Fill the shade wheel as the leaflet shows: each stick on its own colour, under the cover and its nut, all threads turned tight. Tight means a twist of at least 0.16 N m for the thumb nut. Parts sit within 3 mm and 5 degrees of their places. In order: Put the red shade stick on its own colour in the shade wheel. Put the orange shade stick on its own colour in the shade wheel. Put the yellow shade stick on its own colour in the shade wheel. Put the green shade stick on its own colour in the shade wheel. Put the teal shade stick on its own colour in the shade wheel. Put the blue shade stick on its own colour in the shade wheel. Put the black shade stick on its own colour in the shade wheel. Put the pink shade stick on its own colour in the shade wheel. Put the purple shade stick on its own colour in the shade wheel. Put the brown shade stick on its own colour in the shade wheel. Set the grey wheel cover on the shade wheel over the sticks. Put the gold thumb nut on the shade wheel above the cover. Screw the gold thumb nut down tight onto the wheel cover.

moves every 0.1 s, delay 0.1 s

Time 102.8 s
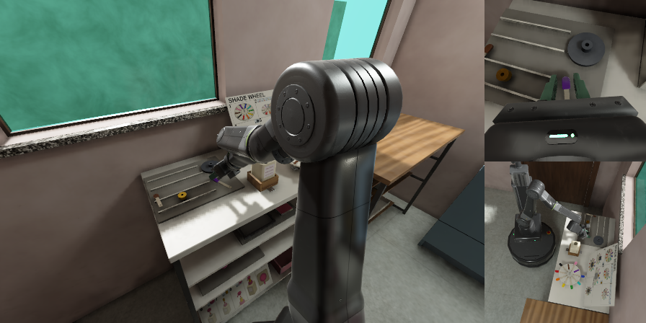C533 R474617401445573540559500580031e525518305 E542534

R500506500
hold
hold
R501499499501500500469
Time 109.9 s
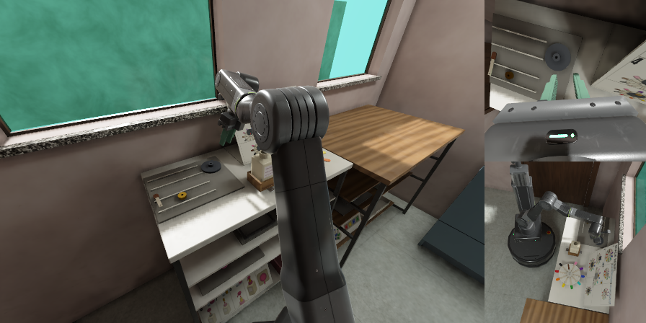C533 R476592419470595504560516578030e514530326 E542534

R441509461492508490500
R443511459492508489500
R446514456492508489500
R448518455492508489500
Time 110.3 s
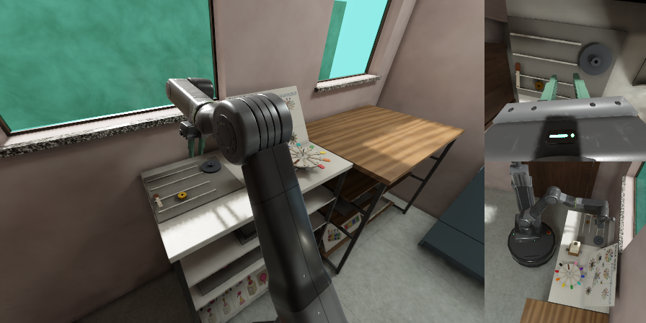C533 R451597402487599495572513569030e499533322 E542534

R453519454493508489500
R458522454493507489500
R467523460494506491500
R476523470496504493500
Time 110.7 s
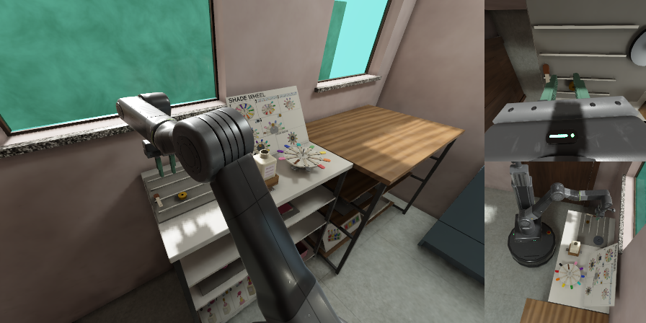C533 R431606383503599485581507559030e486539318 E542534

R486518482497503496500
R494513491
R499507497
R501502499500500500500
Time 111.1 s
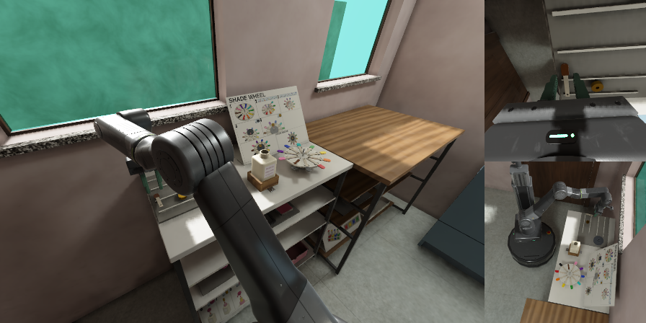C533 R426614376508598482583504555030e482541318 E542534

hold
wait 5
R502499500
hold
R501499500
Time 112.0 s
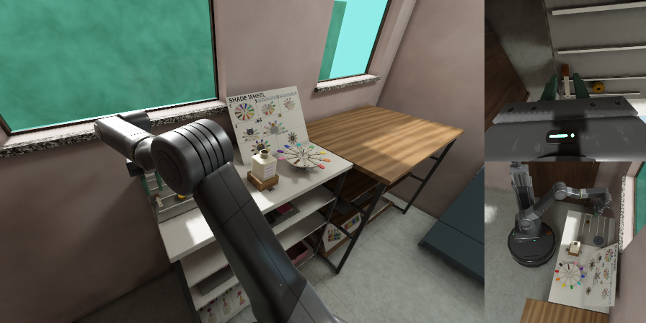C533 R426614376508598482583504555030e482541318 E542534

hold
R501501500
R501505500
R501509500
R500511500
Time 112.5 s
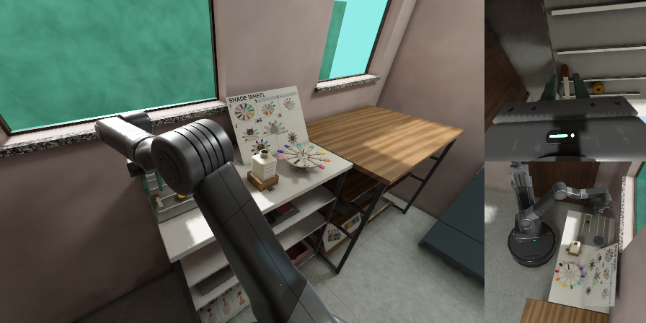C533 R426616376508598482583504555030e482541318 E542534

R500510500500499501500
R501508499
R501504499
hold
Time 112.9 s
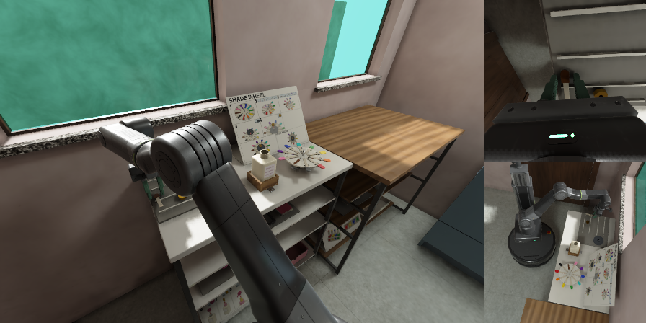C533 R426620376507598482583504556030e481542318 E542534

hold
R501499500500500500469
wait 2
R501500500
hold
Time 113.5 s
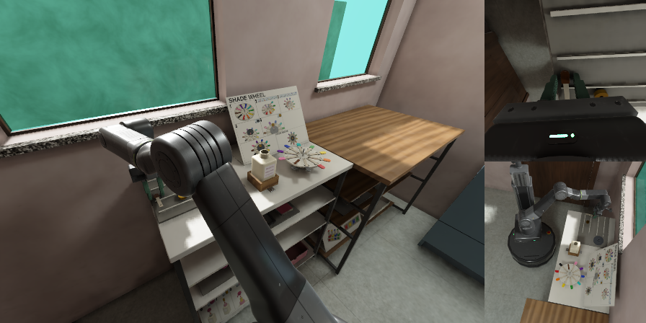C533 R426620376507598482583504556024e481542318 E542534

hold
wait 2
R501493500
R503484500
R508470502501497501500
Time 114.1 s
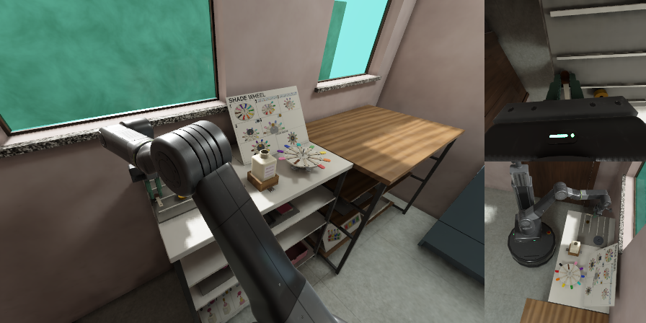C533 R426618376507598482583504556017e482541318 E542534

R516460504501493502500
R530452508500486503500
R544451512500481503500
R554455514500478504500
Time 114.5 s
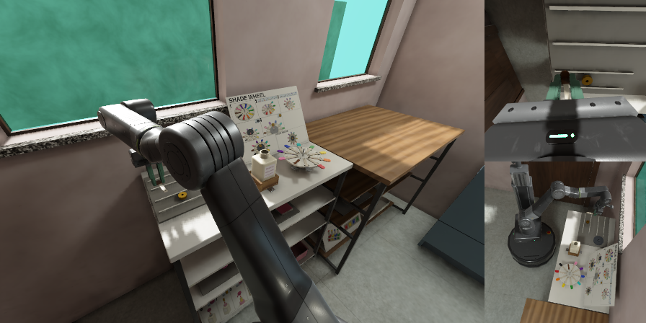C533 R435600379506598484573507568017e491534316 E542534

R559462515501477504500
R563470517501477504500
R566476517501477503500
R568481518501478503500
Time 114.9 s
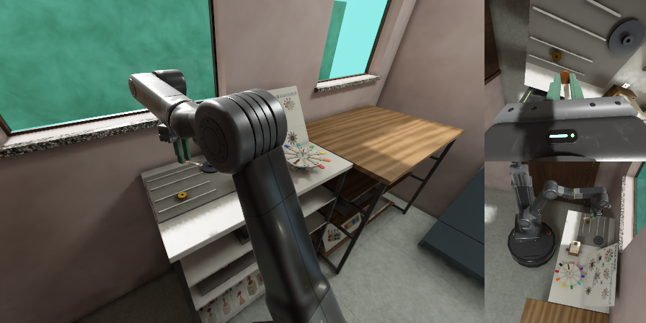C533 R461585386505599487545510589017e506525313 E542534

R569485518502478503500
R570489518502478503500
R570491518501478502500
R570494519501477502500
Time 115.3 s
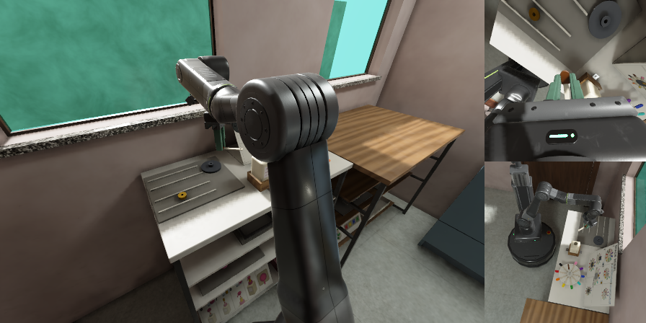C533 R491579394503599490513509599017e519521312 E542534

R570498519502476502500
R570502519502475502500
R569506518502473502500
R566513517503471502500
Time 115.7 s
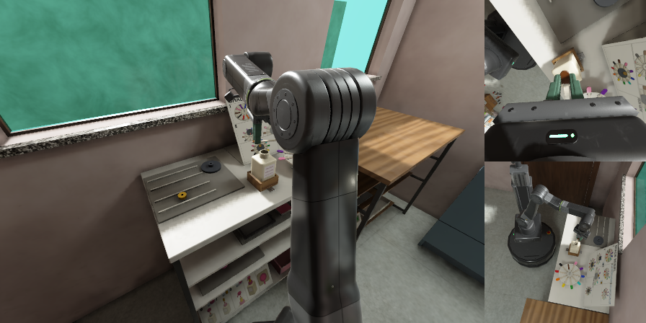C533 R521579402503600493476507597017e529521315 E542534

R561520516503470502500
R552533514503470501500
R542544512503471501500
R526545508503478501500
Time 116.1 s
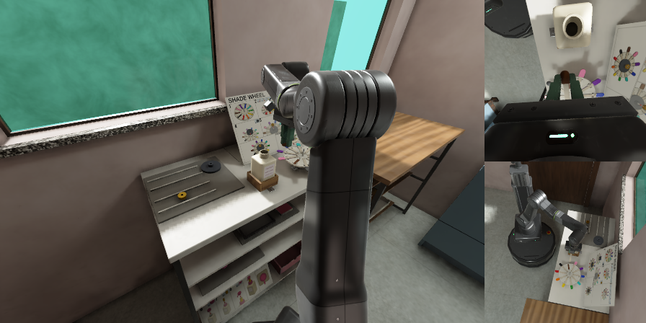C533 R545590409501600498436503577017e537523319 E542534

R513542504502486500500
R504531501501493500500
R501518499
R500508498
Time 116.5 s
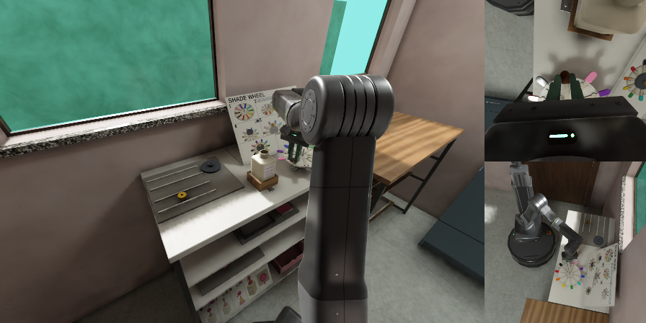C533 R551606411501600500423501564017e538524322 E542534

hold
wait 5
R500499498
hold
hold
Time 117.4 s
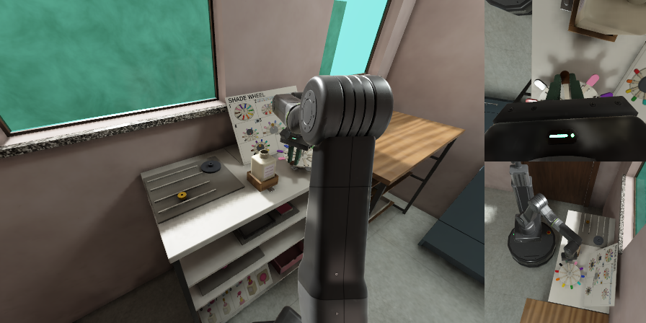C533 R551607411501600500423501564017e538524322 E542534

hold
R499501499
R499504499
R500505499
R501504499
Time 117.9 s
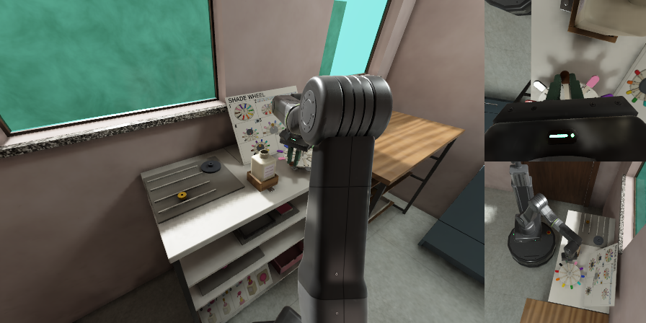C533 R551609411501600500423501564017e538524323 E542534

R500504499
R500504499500499500514
hold
hold
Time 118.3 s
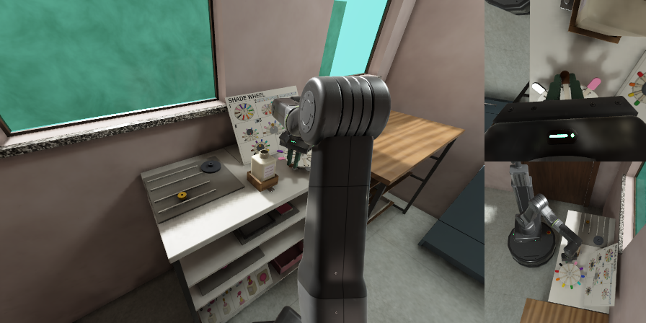C533 R551610411501600500423501563017e538525323 E542534

hold
hold
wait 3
R500492499
R499483499501501500500
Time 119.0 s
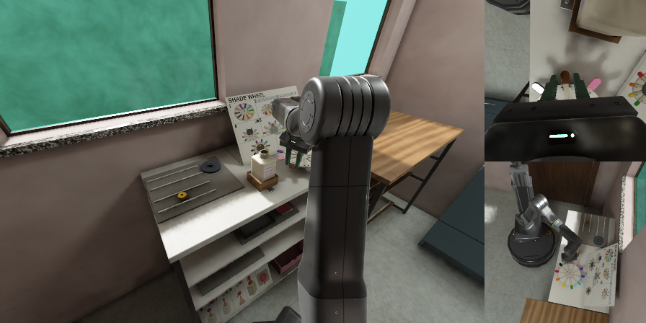C533 R551609411501600500423501563031e538524323 E542534

R496470500502505500500
R491458501503509500509
R481446502507517501500
R471442504510526502500
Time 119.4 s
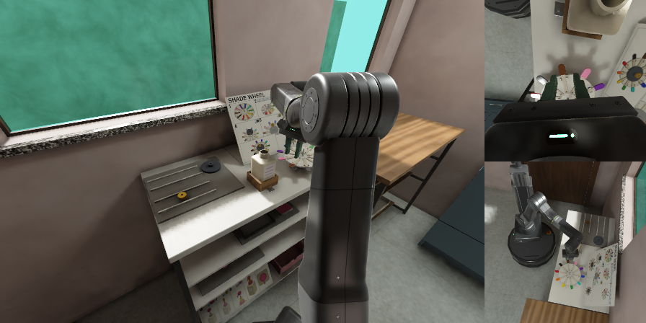C533 R546592411500600506433496574031e536521317 E542534

R465448505511531504500
R461460506512533506500
R460473506512533507500
R459484505512533509500
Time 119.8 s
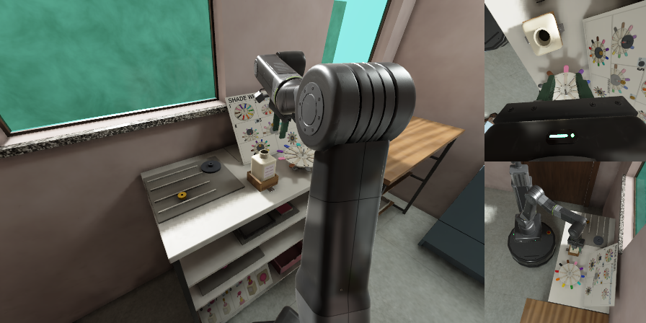C533 R530574414500597523476478594040e532518309 E542534

R459496506512532510500
R459502506512531511500
R459508506511530513500
R460511505511528514500
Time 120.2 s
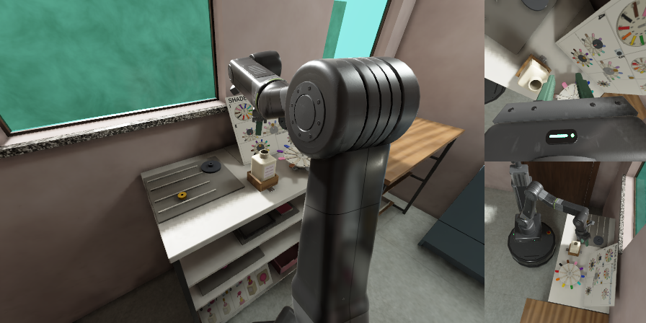C533 R512575417499592540526462589040e528517303 E542534

R462514505511527514500
R463516505510526515500
R465518504510524515500
R467519504510523515500
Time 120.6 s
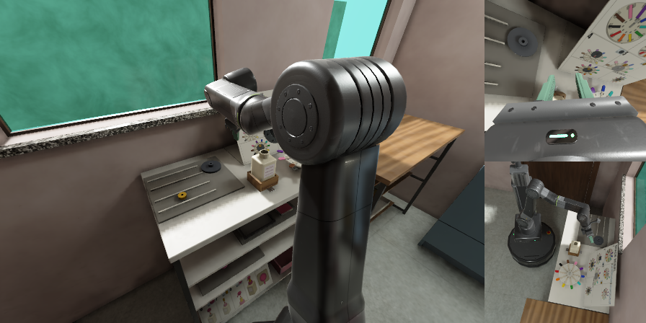C533 R495582420499584554565460565040e524517302 E542534

R468519504509521516500
R470519504509519516500
R473520504508518516500
R475520503508517516500
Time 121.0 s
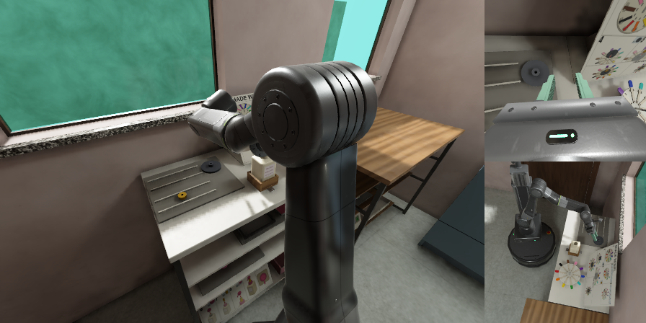C533 R482591422498576565588471537040e519518304 E542534

R477520503507516515500
R478521502507514514500
R480522502506512514500
R483522502506511513500
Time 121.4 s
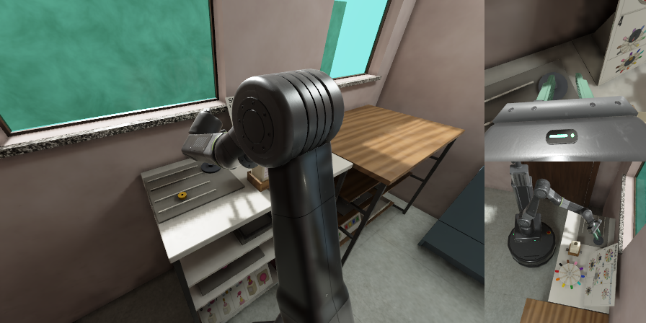C533 R472600423498569573598488514040e513521308 E542534

R488520502505509510500
R491518501503506507500
R495514500502503505500
R498510500501502503500
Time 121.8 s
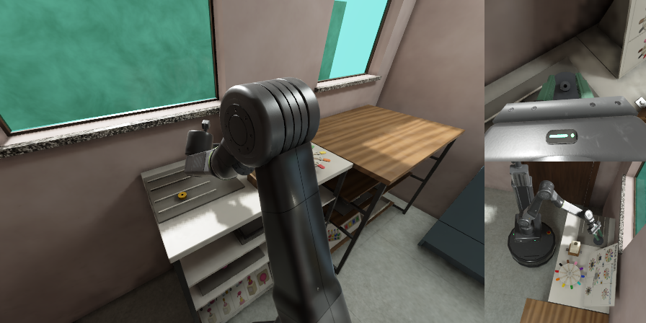C533 R467608424498564576600499504040e510524312 E542534

R500505500
hold
hold
hold
hold
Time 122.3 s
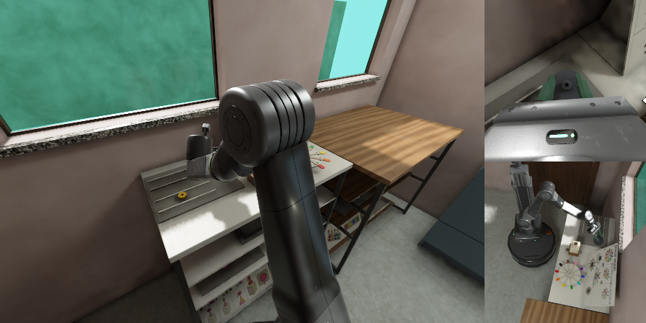C533 R467610424498564577600500503040e509525313 E542534

R502499500
hold
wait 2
R501503500
R501508500
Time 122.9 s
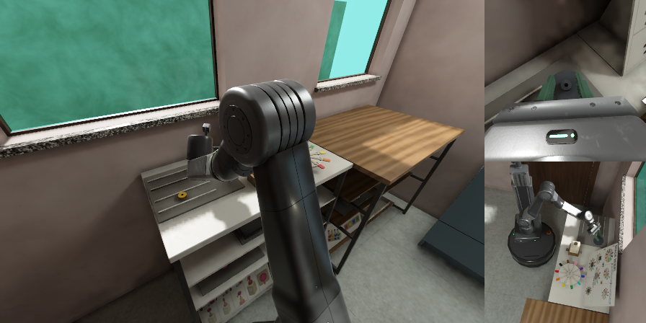C533 R467610424498564577600500503040e509525313 E542534

R501512500
R501512499
R501510499
R501506500
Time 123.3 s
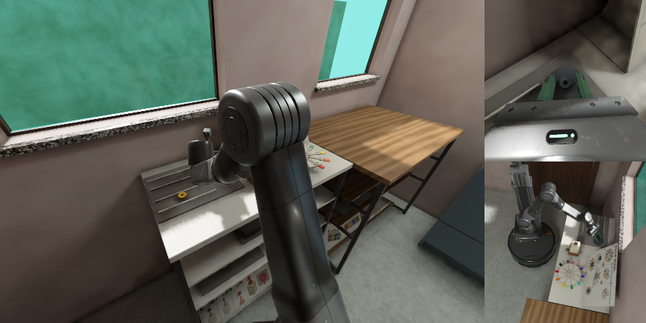C533 R467615424498564577600500503040e508526316 E542534

R501503500
hold
hold
R500499499500500500460
hold
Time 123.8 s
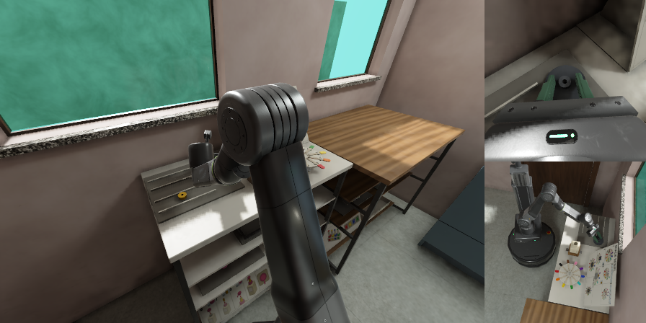C533 R467616424498564577600500503039e508526316 E542534

hold
hold
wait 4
R501494500
R501487500
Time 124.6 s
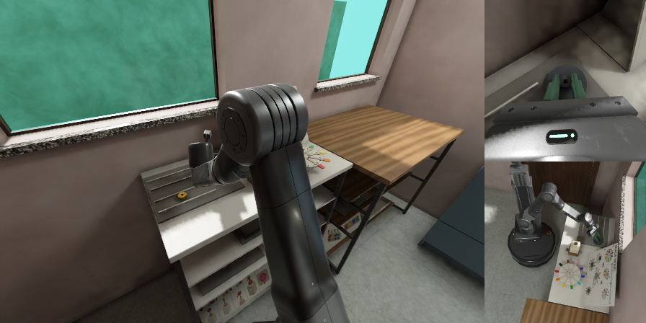C533 R468616424498564576600500503022e508526316 E542534

R504476499
R508467500
R516458501
R524454501
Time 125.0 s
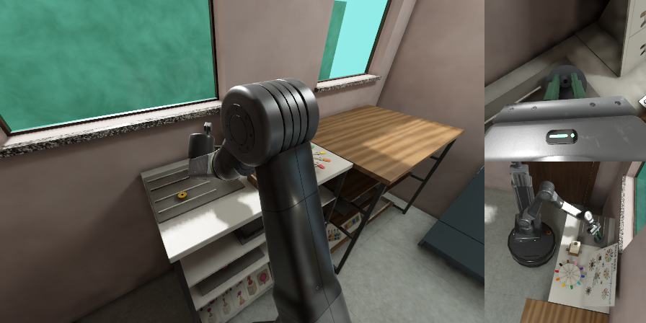C533 R470605424497564576600500503022e513522310 E542534

R532454501
R537457502
R542462503
R545467503
